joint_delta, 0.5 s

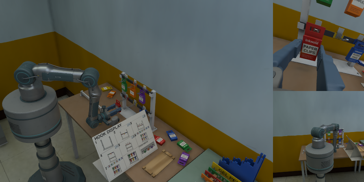R joints 61 88 102 138 97 -6, 449 -426 113, 94 -34 -1, -34 -94 0, 49. Torso joints 349. Base. Camera -760 -1264 1240, 73 41 -55, 50 -87 1

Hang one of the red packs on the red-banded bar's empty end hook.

R491502475503490516496 B500500500
